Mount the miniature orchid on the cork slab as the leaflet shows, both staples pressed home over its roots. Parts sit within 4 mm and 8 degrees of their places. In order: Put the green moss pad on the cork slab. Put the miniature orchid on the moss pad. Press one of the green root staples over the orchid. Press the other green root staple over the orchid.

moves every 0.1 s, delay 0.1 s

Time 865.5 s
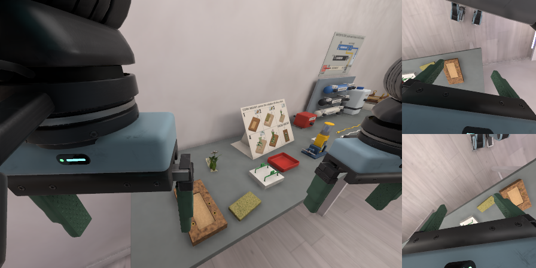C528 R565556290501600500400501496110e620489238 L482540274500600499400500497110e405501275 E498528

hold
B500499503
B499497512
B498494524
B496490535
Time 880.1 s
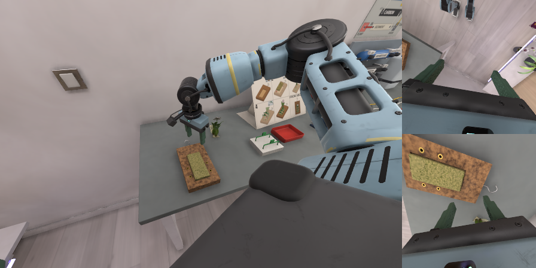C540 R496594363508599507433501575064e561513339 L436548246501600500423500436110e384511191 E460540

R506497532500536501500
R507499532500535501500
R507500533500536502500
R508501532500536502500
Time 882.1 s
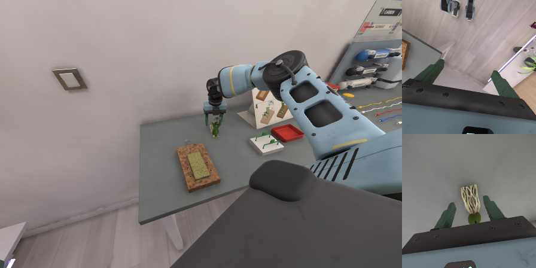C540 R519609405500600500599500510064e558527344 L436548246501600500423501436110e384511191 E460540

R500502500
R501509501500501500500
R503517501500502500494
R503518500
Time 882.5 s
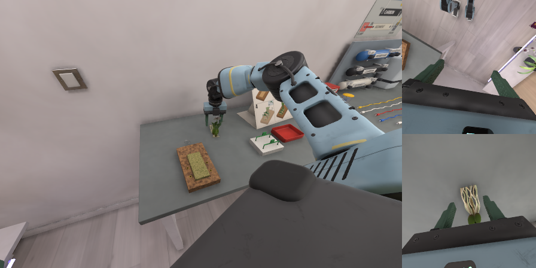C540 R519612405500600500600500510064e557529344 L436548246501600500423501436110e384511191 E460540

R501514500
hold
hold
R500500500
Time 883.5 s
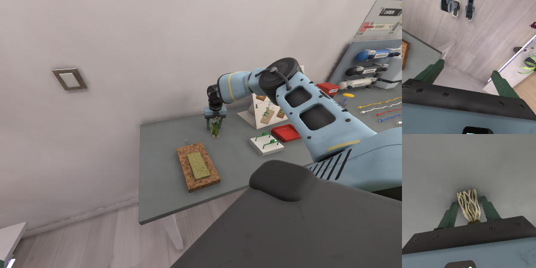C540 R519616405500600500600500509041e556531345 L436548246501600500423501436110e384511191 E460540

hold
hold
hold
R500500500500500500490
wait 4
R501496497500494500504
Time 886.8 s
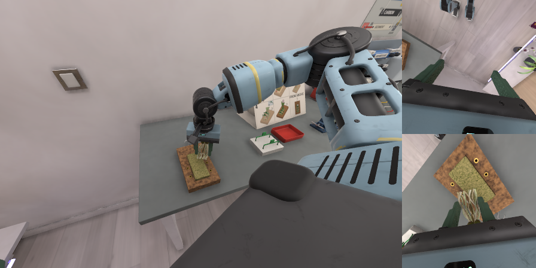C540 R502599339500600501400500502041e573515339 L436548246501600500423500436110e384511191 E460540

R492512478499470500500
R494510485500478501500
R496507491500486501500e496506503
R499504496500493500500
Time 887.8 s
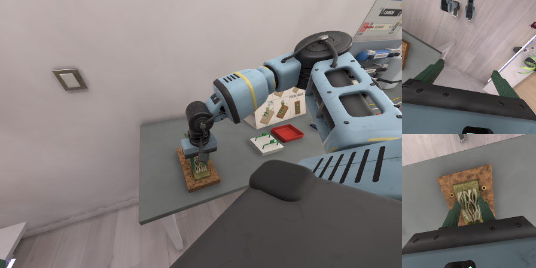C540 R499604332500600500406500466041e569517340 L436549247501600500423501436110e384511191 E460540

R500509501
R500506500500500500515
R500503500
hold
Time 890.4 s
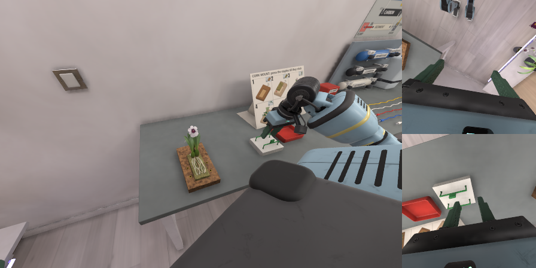C540 R577593362491597522405499468040e629570295 L436548246501600500423501436110e384511191 E460540

R518511507
R507506503501500499500
R502502501501500499500
hold
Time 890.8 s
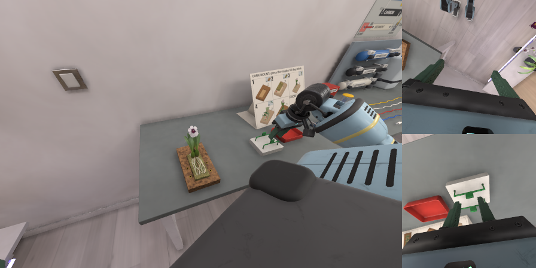C540 R584597364492597524405500469040e630572292 L436548246501600500423501436110e384511191 E460540

hold
R498505499500501500500
R497511498500502500500
R498513498
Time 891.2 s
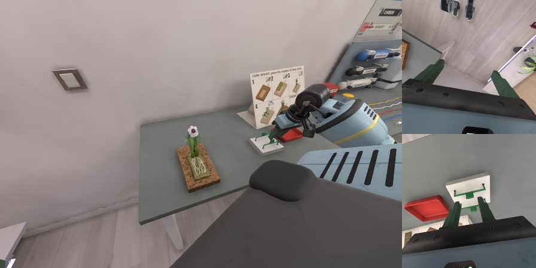C540 R583599364492597525405500470040e630572292 L436548246501600500423501436110e384511191 E460540

R499512499500501500494
R500512500
R500511500
R500506500
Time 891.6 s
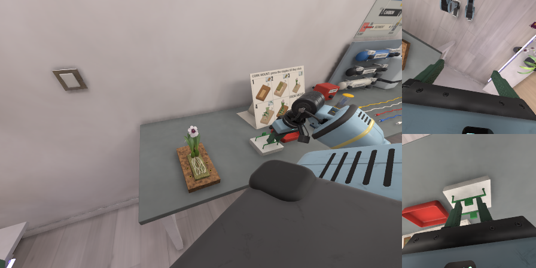C540 R583604364493597525404500471034e630574290 L436548246501600500423501436110e384511191 E460540

hold
hold
R500500500500500500478
hold
hold
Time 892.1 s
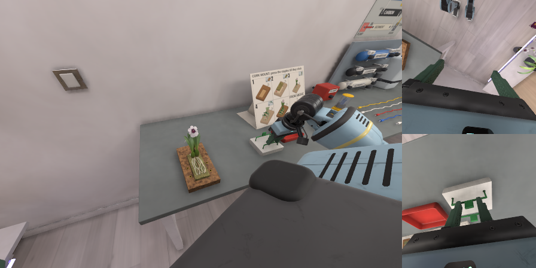C540 R583605364493597525404500471027e630574290 L436548246501600500423501436110e384511191 E460540

hold
hold
hold
R500496500500500500490
R500492500
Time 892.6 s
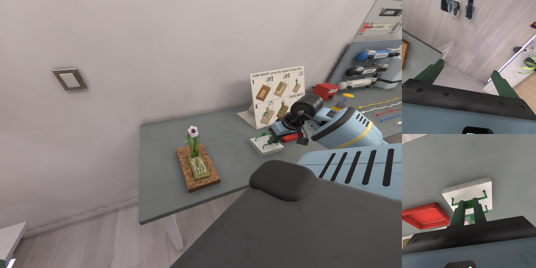C540 R583605364493597525404500471019e630574290 L436548246501600500423501436110e384511191 E460540

R500485500
R498480499
R489475495
R478472491500499501500
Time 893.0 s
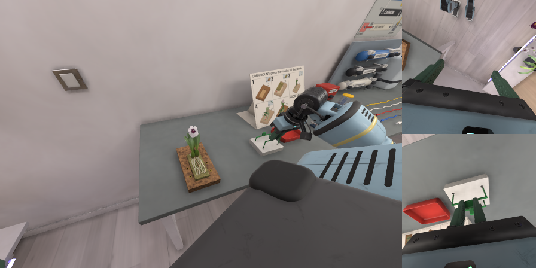C540 R581596363493597525404500471019e629572293 L436548246501600500423500436110e384511191 E460540

R467473486
R460476482501499501500
R456481480
R454484479
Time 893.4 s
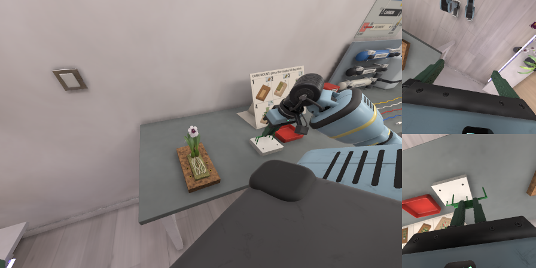C540 R565586356492596527405500470019e627566302 L436548246501600500423500436110e384511191 E460540

R453488478500499501500
R452491478
R452494478
R452496478500499501500
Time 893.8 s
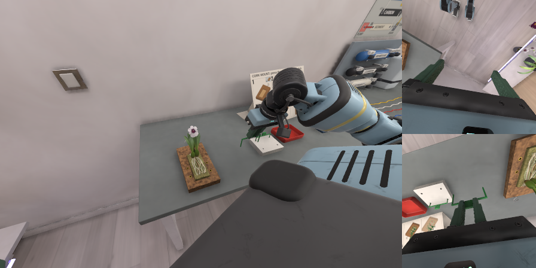C540 R545582347491596528405500470019e621552315 L436548246501600500423500436110e384511191 E460540

R452499479500499502500
R452502478
R452506478e459456530
R452509479500499501500e452460528
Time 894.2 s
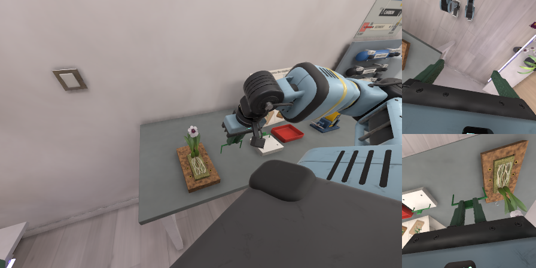C540 R524582338490595529405499469019e606532328 L436548246501600500423500436110e384511191 E460540

R453515479
R457519481500499502500
R463525484500499502500
R471529487
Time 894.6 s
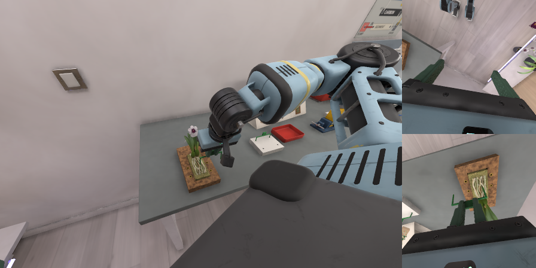C540 R506590330489595529405499468019e584520337 L436548246501600500423500436110e384511191 E460540

R482525492500499501500
R490517497
R496509499
hold
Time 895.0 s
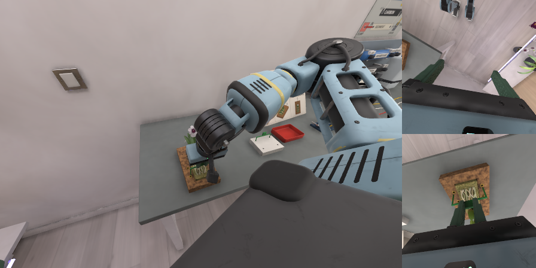C540 R501597328488595530406498467019e574520340 L436548246501600500423500436110e384511191 E460540

hold
hold
R500502500501501500500e499504502
R500504500502502499500
R500505500
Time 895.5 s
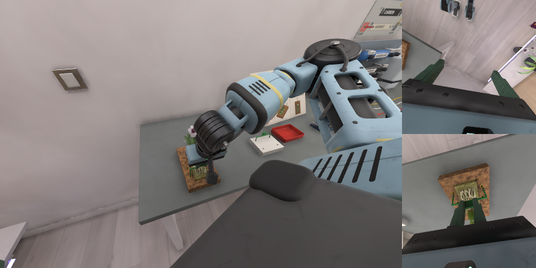C540 R501598328488595530405498468019e573521341 L436548246501600500423501436110e384511191 E460540

R500506500
R500508500
R501509500
R501507500
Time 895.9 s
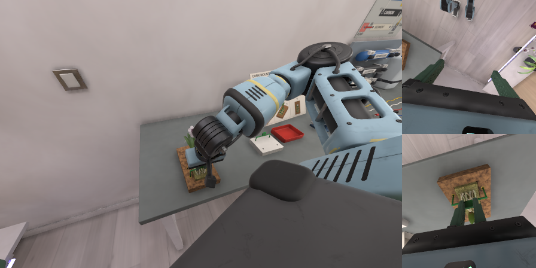C540 R501601328489594531405499469019e572522341 L436549246501600500423501436110e384511191 E460540

hold
hold
hold
R499504500
R500509500
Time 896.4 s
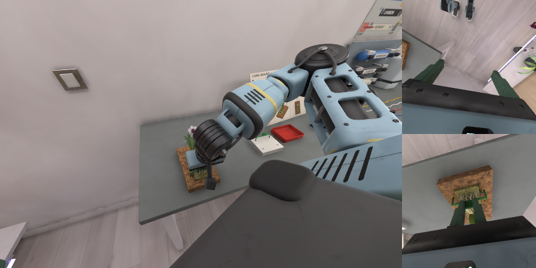C540 R501603328489594531405499469019e571523342 L436549247501600500423501436110e384511191 E460540

R500512500
R500512500
R500515500
R501517500
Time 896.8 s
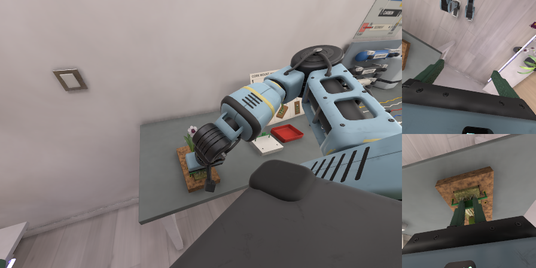C540 R500605328489594533405500469019e570524343 L436549247501600500423501436110e384511192 E460540

R501518500
R501516500
R501509500
R501502500
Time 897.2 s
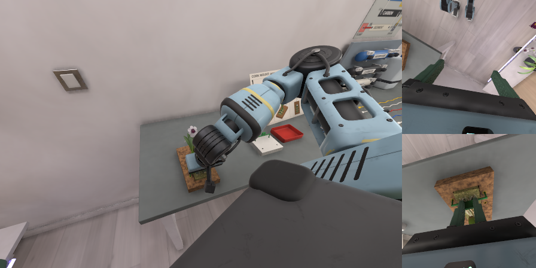C540 R500605328488593534405500469019e570524343 L436549247501600500423501436110e384512192 E460540

R501499500
R501496500
hold
R500498500
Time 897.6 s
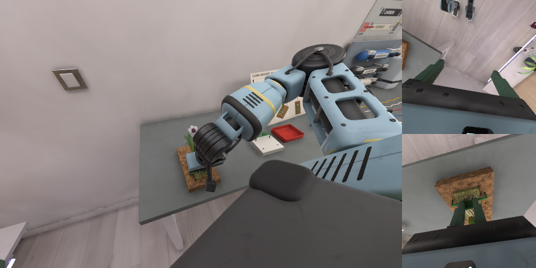C540 R501604328489594531405499468019e571523342 L436548246501600500423501436110e384511191 E460540

hold
hold
R500501500
R500502500501500500515
R500502500
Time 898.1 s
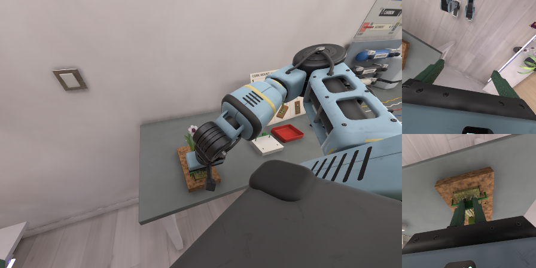C540 R501605328489594532405500469023e570523342 L436548246501600500423501436110e384511191 E460540

hold
hold
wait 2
R502493501499500500506e509501499
R505483503
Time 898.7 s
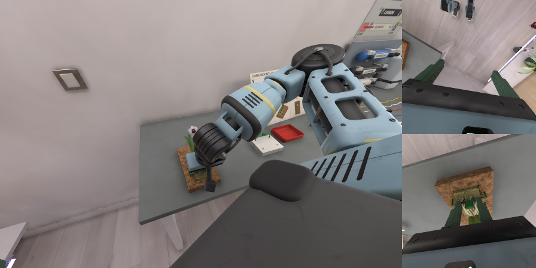C540 R501605328489594532405500469034e572523342 L436549246501600500423501436110e384511191 E460540

R511471507
R518463512
R527463517
R533468521499500499500
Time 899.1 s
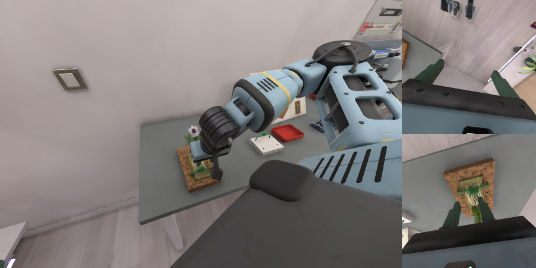C540 R507591332489594531405499469040e588521336 L436548246501600500423501436110e384511191 E460540

R538475525
R541481527
R544487529499500499500
R544493530
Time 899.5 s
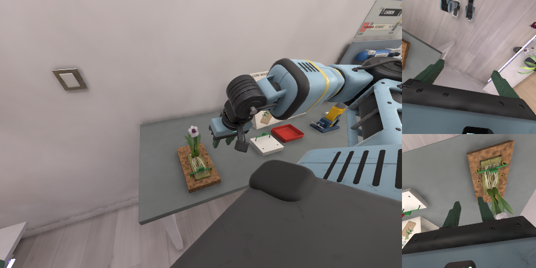C540 R524581342489595529405499468040e609533326 L436548246501600500423501436110e384511191 E460540

R545498530
R545501530500501499500
R546504530e520535476
R546507530500501498500
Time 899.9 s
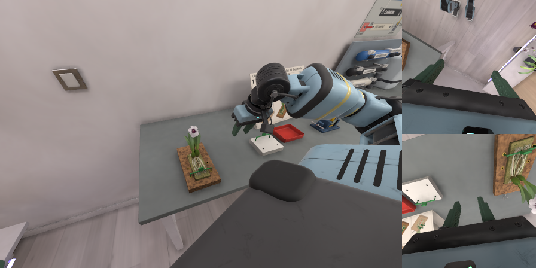C540 R543580354489596527405498468040e620551316 L436548246501600500423501436110e384511191 E460540

R546510530
R545513530
R544517529499501499500
R543521527
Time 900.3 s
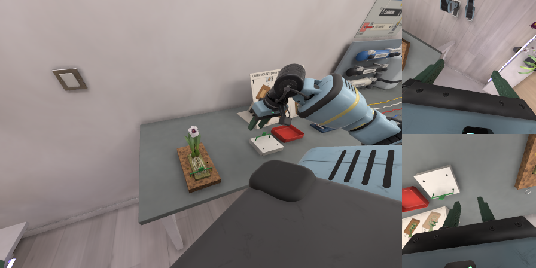C540 R562585366490596526405499469040e625561307 L436548246501600500423501436110e384511191 E460540

R538524524500500498500
R532525521500500498500
R521521514
R512515508
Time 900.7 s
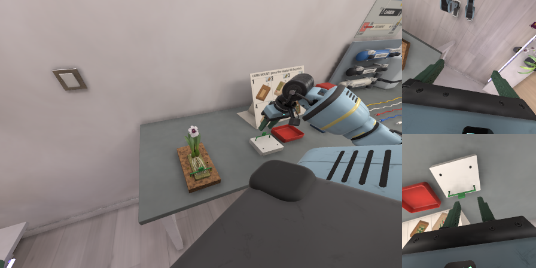C540 R577595375491597524405499469040e626566303 L436548246501600500423501436110e384511191 E460540

R505508503
hold
hold
hold
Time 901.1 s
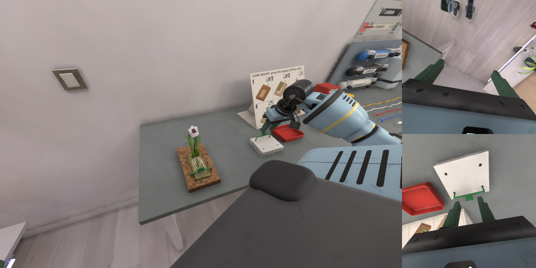C540 R579598376492597525405500469040e627566302 L436548246501600500423501436110e384511191 E460540

R499509502500501500500
R498517502500502500494
R499517501
R499513500
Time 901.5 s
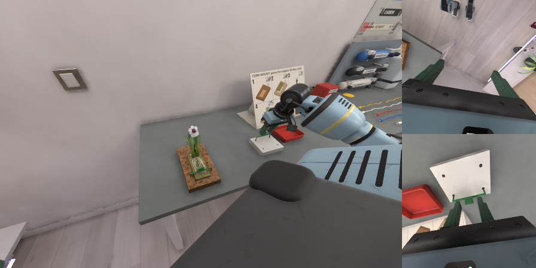C540 R579603377492597525404500470034e627567302 L436548246501600500423501436110e384511191 E460540

R500507500
hold
hold
R500500500500500500478
hold
